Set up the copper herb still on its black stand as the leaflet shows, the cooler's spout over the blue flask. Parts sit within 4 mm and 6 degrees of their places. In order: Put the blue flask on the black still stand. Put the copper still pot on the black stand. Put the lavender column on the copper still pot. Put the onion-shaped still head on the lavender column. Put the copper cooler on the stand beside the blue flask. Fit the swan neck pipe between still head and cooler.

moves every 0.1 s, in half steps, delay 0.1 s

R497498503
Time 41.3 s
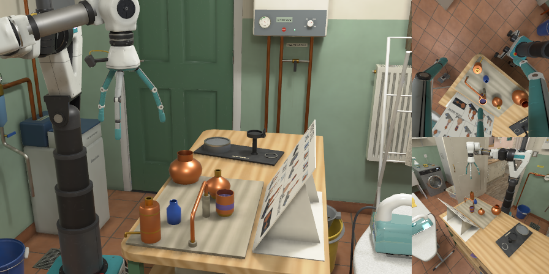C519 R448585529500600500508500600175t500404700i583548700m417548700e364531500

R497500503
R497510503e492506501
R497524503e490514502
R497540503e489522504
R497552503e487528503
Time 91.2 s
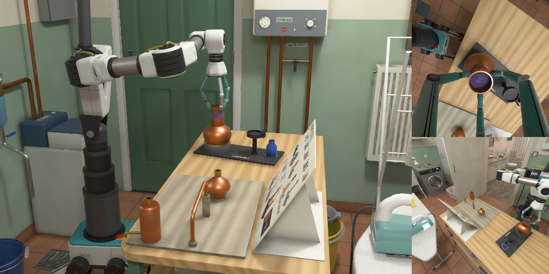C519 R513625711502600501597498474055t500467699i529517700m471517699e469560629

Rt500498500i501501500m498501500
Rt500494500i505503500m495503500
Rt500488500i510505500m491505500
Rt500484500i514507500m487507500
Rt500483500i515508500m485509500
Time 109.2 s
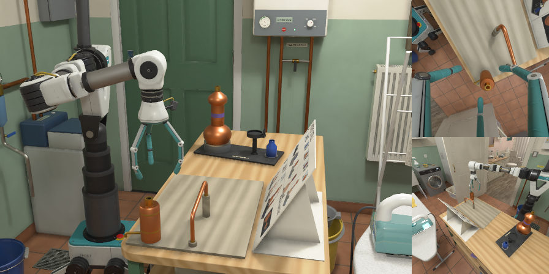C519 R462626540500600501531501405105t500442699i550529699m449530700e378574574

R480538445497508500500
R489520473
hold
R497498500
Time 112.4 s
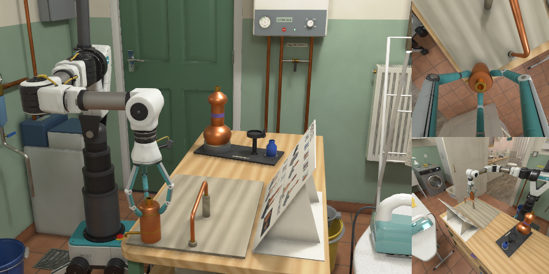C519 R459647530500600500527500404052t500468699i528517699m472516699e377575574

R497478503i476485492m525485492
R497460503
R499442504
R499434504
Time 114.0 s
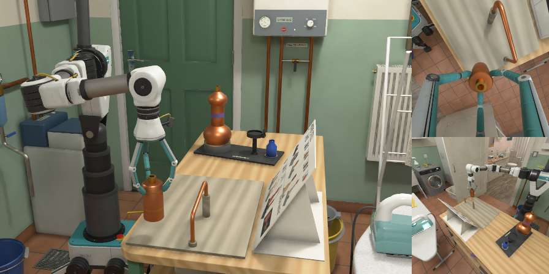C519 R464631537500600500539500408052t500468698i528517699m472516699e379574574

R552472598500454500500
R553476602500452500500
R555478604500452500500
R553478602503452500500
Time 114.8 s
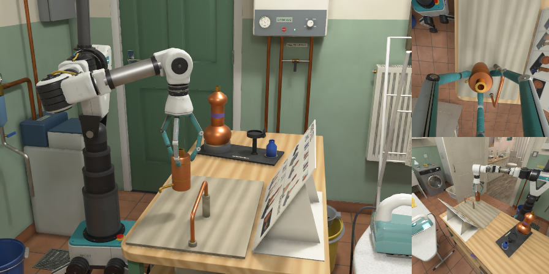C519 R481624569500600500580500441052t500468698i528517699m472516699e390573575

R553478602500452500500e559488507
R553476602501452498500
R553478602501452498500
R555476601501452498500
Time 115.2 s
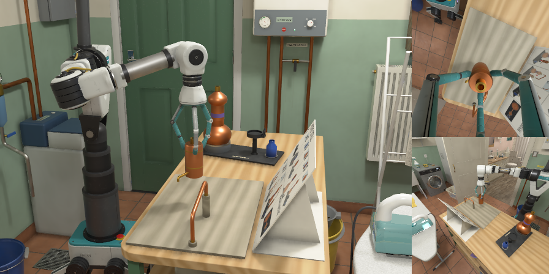C519 R492621588500600500595500469052t500468698i528517699m472516699e403571577

R553478602501452498500
R553478602500454500500t500517496i476484492m525486492
R553478602500454500500e574486526
R553476602500452500500e576484530
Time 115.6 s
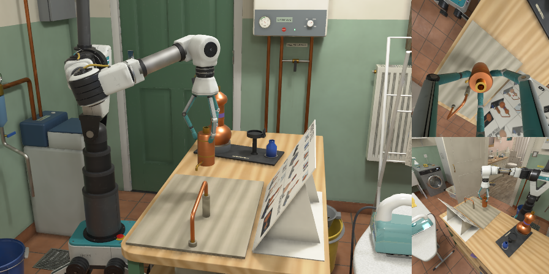C519 R501618603500600500600500494052t500468698i528516699m472516699e413570579

R552476601501452498500e578484535
R552476601501452498500e575486538
R553478600501452498500
R555476601501452498500
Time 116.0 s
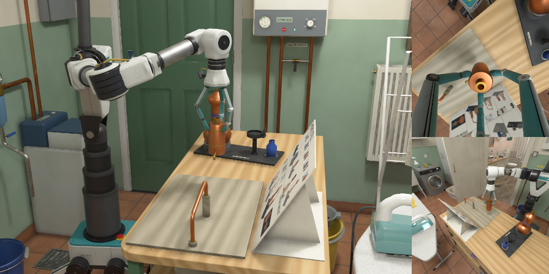C519 R512615622500600501597500526052t500468698i529516699m473517699e430566587

R551480603500452500500
R553478602500454500500
R553476602501452498500
R553476602500452497500e570472562
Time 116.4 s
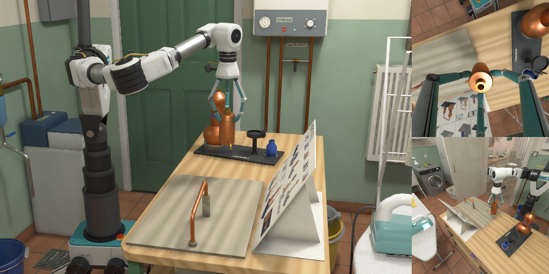C519 R522612640499600501585500552052t500468698i529516699m473517699e444564597

R553476602500452497500e562460566
R555478601498454499500e563464572
R553474602501454498500e564474577
R551478603501452498500e563486582
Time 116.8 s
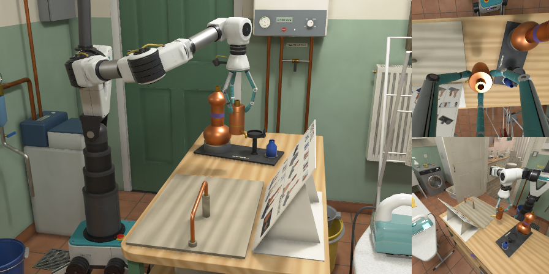C519 R530609655500600501570499572052t500468698i529516699m473517699e453559606

R552480601501452498500e560490585
R553478600500452497500e556492589
R550480600500452497500e555488594
R549494599500452497500
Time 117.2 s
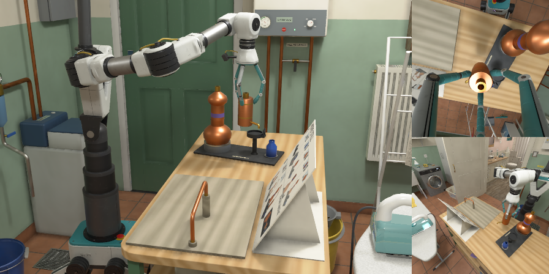C519 R541606674500600501543499590052t500468698i529516699m473517699e466556625

R548510593501452498500i475486492m524485492
R544532585501454498500
R539546573500458497500
R526548554500470497500
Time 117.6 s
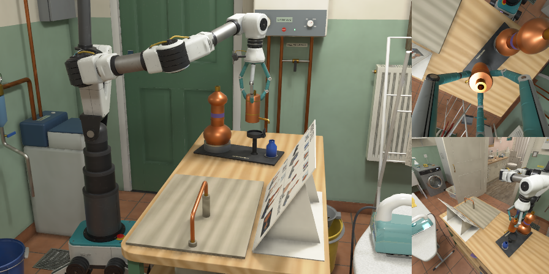C519 R548609687499600502520498598052t500468698i528516699m472516699e472557637

R514542534500480497500
R503524515
R501510506
hold
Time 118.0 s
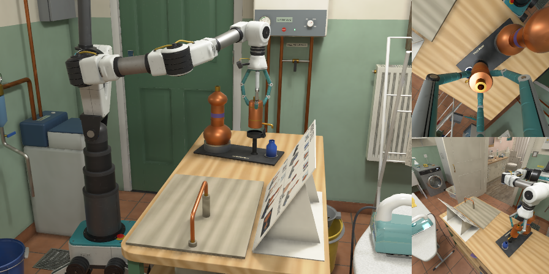C519 R552617693500600502508498600052t500468698i528516699m472516699e475561643

hold
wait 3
R494494501
hold
hold
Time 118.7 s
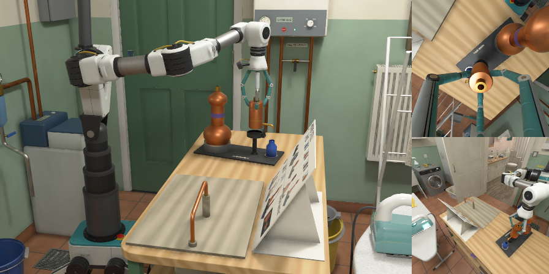C519 R552617693500600502508498600052t500468698i528516699m472516699e474561643

hold
hold
R497504503499500502500
R496512505
R496522505497500500500i475484492m525486492
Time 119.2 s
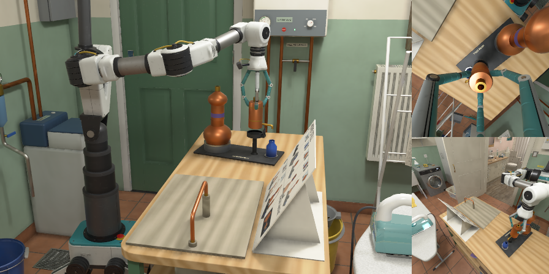C519 R551617693500600501508499600052t500468698i528516699m472516699e474561643

R497524503
R496520502e500508497
R496518502
R497514503
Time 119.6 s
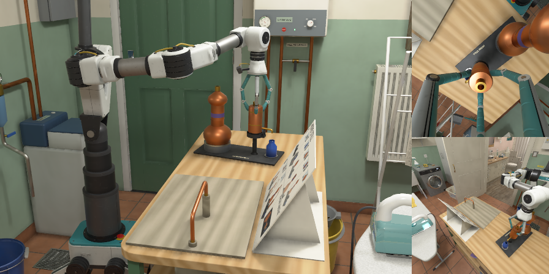C519 R551622693500600500508500600052t500468698i529516699m472516699e475564642

R497512503
hold
R496502502
hold
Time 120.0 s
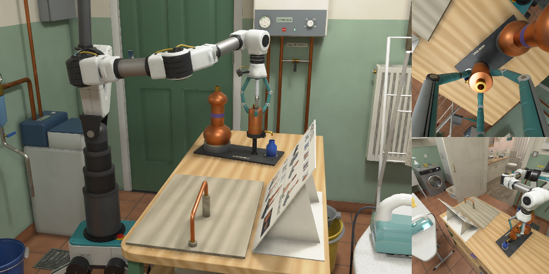C519 R551624693500600501508499600052t500468698i529516699m472516699e475565642

hold
R497500503t500509499i487492497m513493497
Rt500501500i500500501m500500501
Rt500499500i501500500m499500500
Rt500499500i501501500m499501500
Rt500498499i501501499m499501499
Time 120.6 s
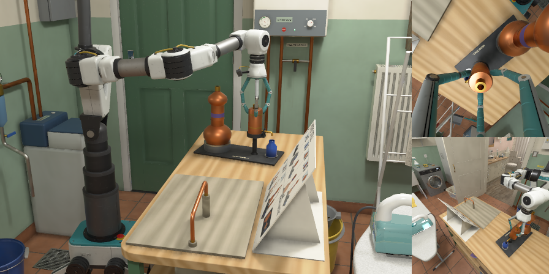C519 R551624693500600501508499600056t500466699i530517700m470517700e475565642

Rt500498500i502501500m498501500
Rt500491500i507504500m492504500
Ri507504500m492504500
Rt500493501i506504500
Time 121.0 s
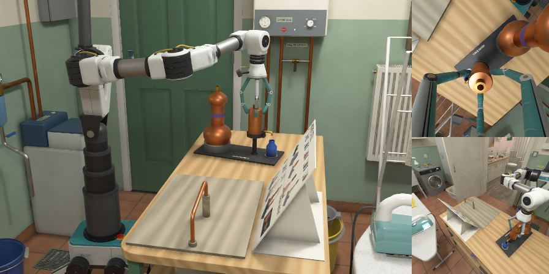C519 R551625693500600501508499600070t500458699i536520699m464521700e475565642

hold
hold
hold
R497486500
R497466500
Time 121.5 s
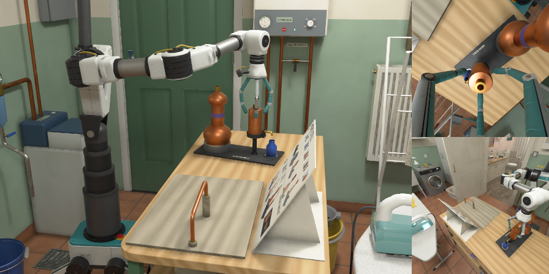C519 R551624693500600500508500600076t500456700i538522699m462522699e475565642

R495440496500502500500
R491416485500508500500
R482406459503516500500
R471412428503528500500e473460442
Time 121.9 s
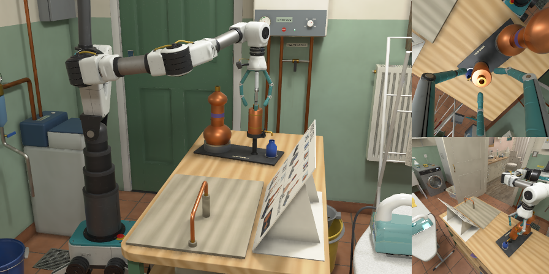C519 R550613690500600501512499599076t500456700i538522699m462522699e474559641

R460436400504536501500e461470414
R455468384504540501500
R451494376504540501500
R450512374504538501500
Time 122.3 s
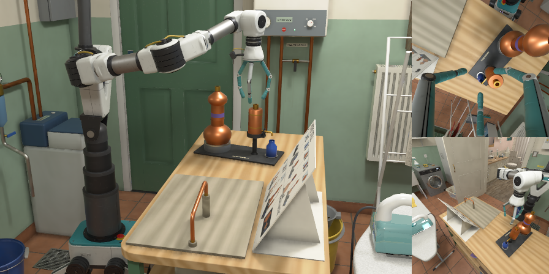C519 R544605671501600504533496594076t500456700i538522699m462522699e466556624

R451520376504538501500
R451520376503538503500e433520405
R451520376503540503500
R451518376503540503500
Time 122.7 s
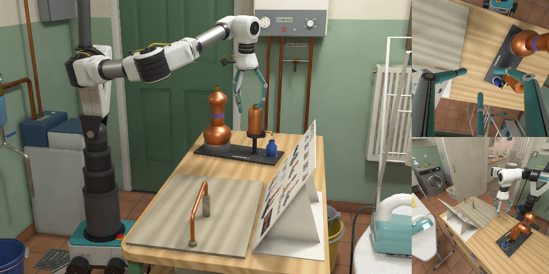C519 R535609649501600506554494584076t500456700i538522699m462522699e454560607

R453518377506538502500
R451518376506538502500e425518431
R451520376505538504500
R451520376503538503500
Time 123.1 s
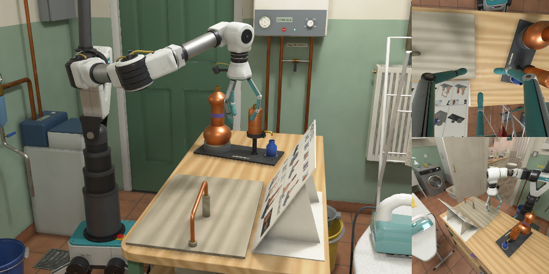C519 R529612630502600509570492571076t500456700i538522699m462522699e444563597

R451522376503538503500
R453522374505538504500
R451520373505540504500
R450520374505540504500
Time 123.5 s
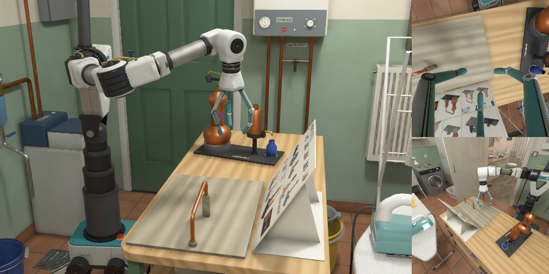C519 R520617606502599512586492550076t500456700i538522699m462522699e429567586

R451518376505538504500e441508471
R451518376505538504500
R451518376505538504500
R451520376505538504500
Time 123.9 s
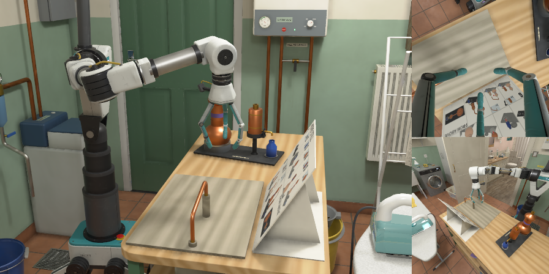C519 R512620584503599514596493529076t500456700i538522699m462522699e419568581

R451520376503538505500
R451520376503538505500
R453524377503540505500
R452530378503540505500e498504499
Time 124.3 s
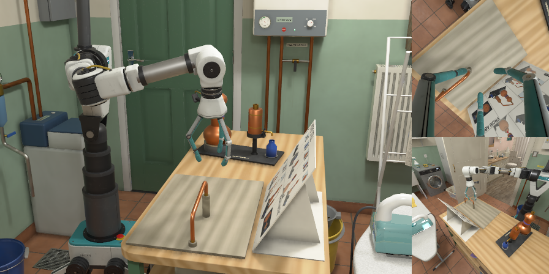C519 R504624562504599517600495506076t500456700i538522699m462522699e414570580

R452540384503538505500e509502502
R458548394503536505500
R465550413502532504500
R474544437502524504500
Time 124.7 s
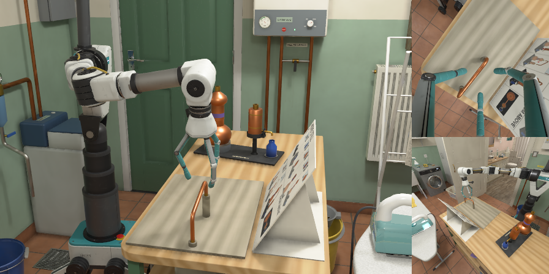C519 R497633543504598519599499484076t500456700i538522699m462522699e416571580

R482528462500516503500
R490512484
hold
hold
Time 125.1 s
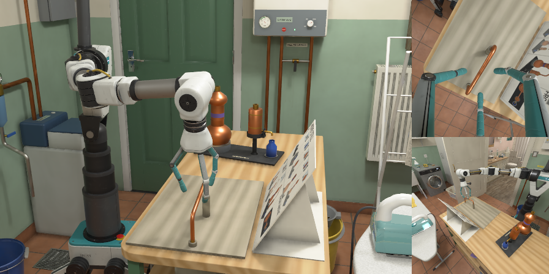C519 R495637537504598520597500477076t500456700i538522699m462522699e417572581

hold
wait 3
R498496506
R498496509
hold
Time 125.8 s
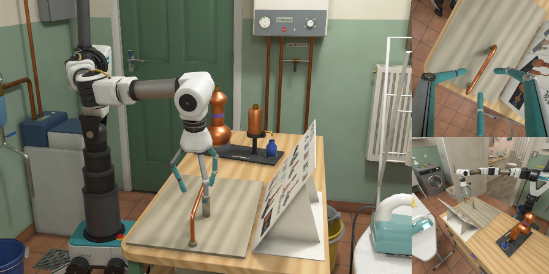C519 R495637537504598519597500477076t500456700i538522699m462522699e417572580

hold
hold
R496510502t500503500i498499500m502499500
R496524502t500509500i493496500m507496500
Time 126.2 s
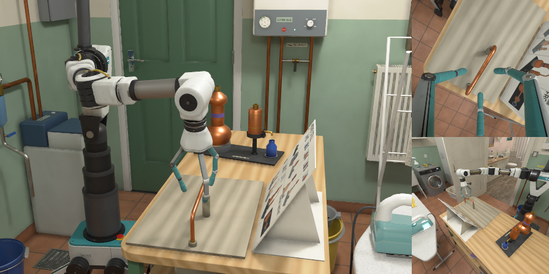C519 R495637538504598519597500477075t500456700i538522699m462522699e417572580

R494532501t500512500i490494500m510494500
R495530503t500512500i490494500m510494500
R495520503t500502500i498499500m502499500
Rt500507498i492495498m508495498
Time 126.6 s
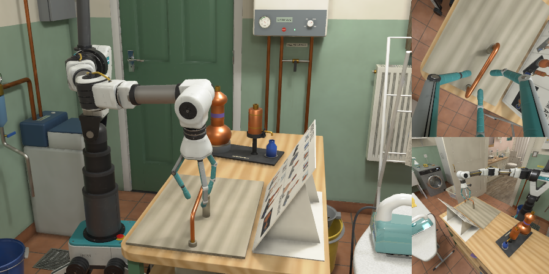C519 R494642537504598519597500477051t500469700i528516700m472516699e417574580

Rt500503500i498499500m502499500
Rt500504500i496498500m504498500
Rt500504499i495497499m505497499
Rt500501500i499499500m501499500
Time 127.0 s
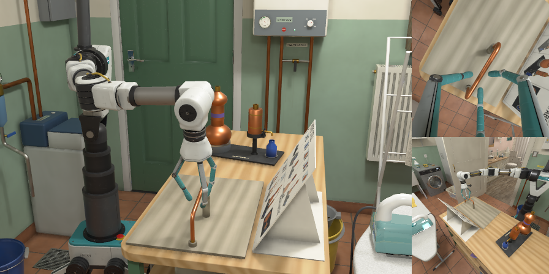C519 R494643537504598519597500477041t500473699i524514699m477513699e416574580

Rt500504501i497498501m503498501
Rt500502501i498499501m502499501
Rt500504500
Rt500505500i496498500m504498500
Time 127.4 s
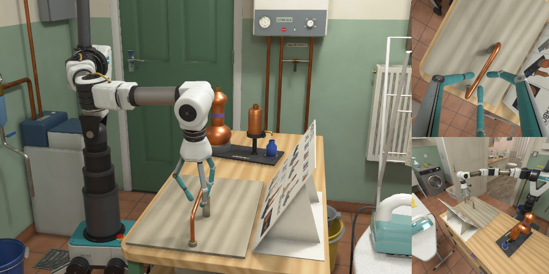C519 R494643537504598519597500477034t500477699i520512699m480511699e416574580

Rt500505500i496498500m504498500
Rt500505500i496498500m504498500
Rt500505500i496498500m504498500
Rt500505500i496498500m504498500
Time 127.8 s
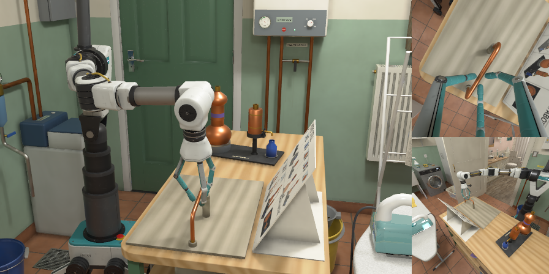C519 R494643537504598519597500477022t500484699i516509699m485509699e416574580

Rt500505500i496498500m504498500
Rt500501500i496497500m504497500
Ri496497500m504497500
Rt500499500i496497500m504497500
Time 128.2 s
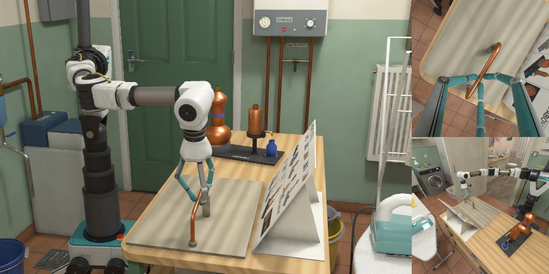C519 R494643537504598519597500477016t500485700i512508700m488508700e416574580

Ri495497500m505497500
Ri495496500m505496500
Ri495496499m505496499
Rt500502499i495496499m505496499
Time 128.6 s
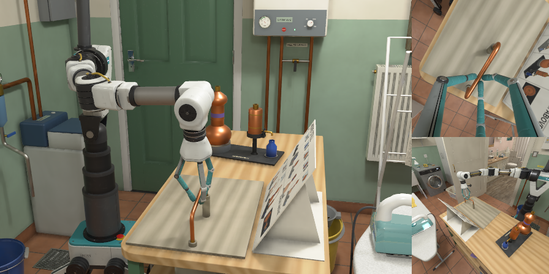C519 R494643537504598519597500477010t500483700i507505700m493505700e416574580

Rt500506498i496496498m504496498
Rt500513496i487492494m513492494
Rt500520493i479487489m521487489
R496494505t500522492i477485488m523485488
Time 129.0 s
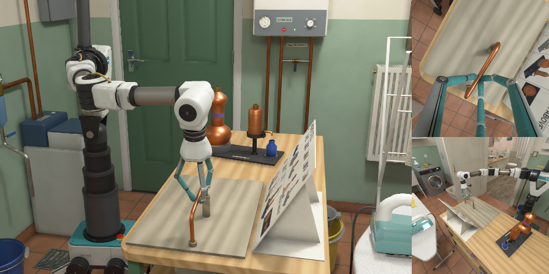C519 R494643537504598519597500477006t500485700i504504699m496504699e416574580

R496484505
R496472505m522485488
R499452504
R498440506
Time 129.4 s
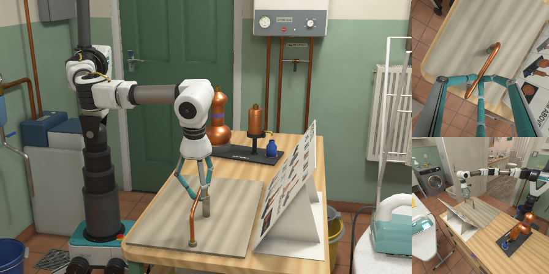C519 R494641537504598519597500477005t500485699i504504699m496504699e416574580

R499438504
R496448505
R496466505
R496482505
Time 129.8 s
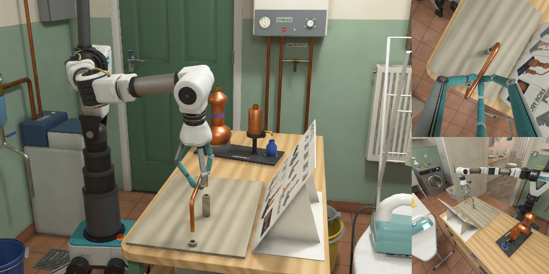C519 R495631537505598519597500477005t500485699i504504699m496504699e418571581

hold
hold
hold
R501482521498496499500
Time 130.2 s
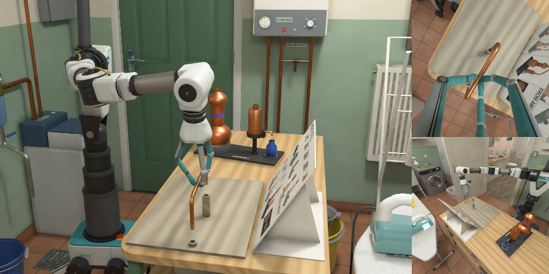C519 R495631537504598519597500477005t500485699i504504699m496504699e418571581

R505468538498490499500
R513446567498484499500
R519434588497478500500e497482500
R525426605497474500500e502476501
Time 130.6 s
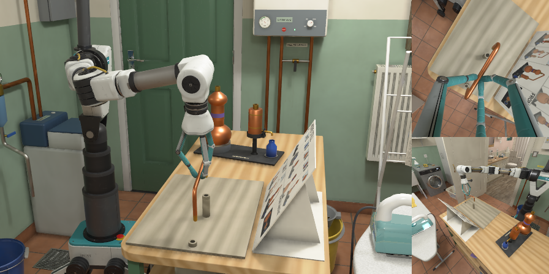C519 R497624546503598518599499485005t500485699i504504699m496504699e415569580

R526426614497470500500e509478505
R527430619499470502500
R529436624499470502500
R529442626499470502500
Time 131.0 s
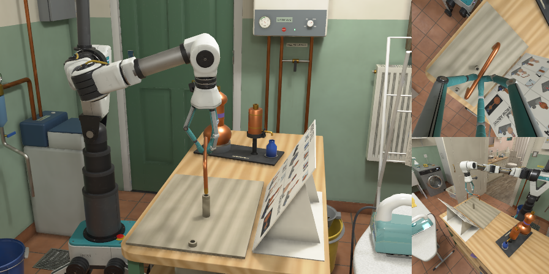C519 R501613563500599517600500500005t500485699i504504699m496504699e415566580

R530446628500470500500
R529450629500470500500
R531454630500470500500e546480522
R532456632499470502500e547466528
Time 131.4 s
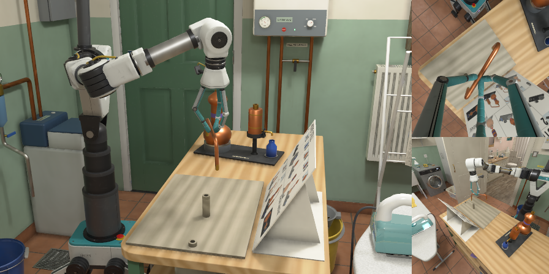C519 R507604587497599515598500520005t500485699i504504699m496504699e422563583

R531456633500472503500e546454532
R531458633500470503500e549448537
R529456632502470501500e547442541
R531458630502470501500e552444547
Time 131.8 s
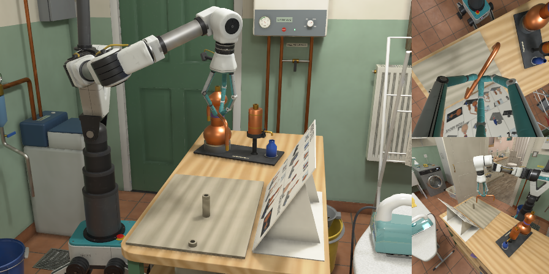C519 R513597609493599514593501537005t500485699i504504699m496504699e431554589

R531456630502472501500e552442553
R531458630502472501500e553444558
R531456630502472501500e556452564
R531456630502470501500e557450572
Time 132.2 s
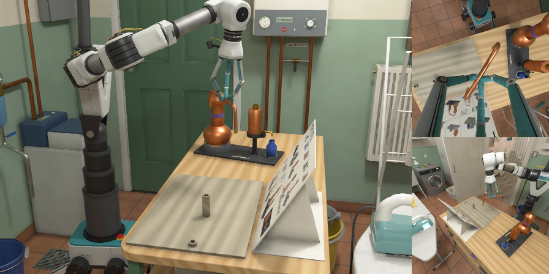C519 R518591629490599513586502551005t500485699i504504699m496504699e438546597

R531456630502470501500e559452579
R531458630502470501500e559452586
R529458632502472501500e559462592
R531458630502472501500e556458602
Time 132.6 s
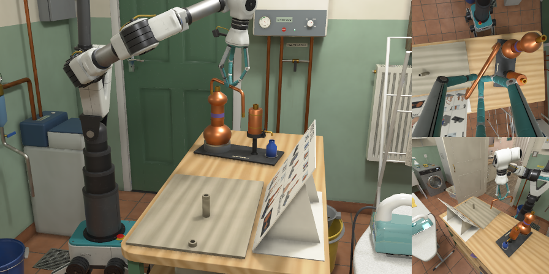C519 R524583653486598511574503567005t500485699i504504699m496504699e450535614

R531458630503470503500e554462611
R531456630504470501500e555468617
R529458632504470501500e555484622
R529470632503470500500e556494628
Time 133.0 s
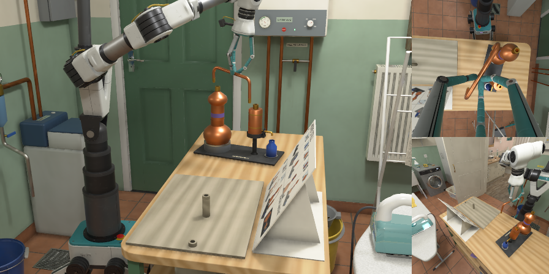C519 R529577673483598511563502578005t500485699i504504699m496504699e457530629

R531488630502470501500e552508632
R528518621503472503500e547520620
R524542604503474503500
R516554572503480503500
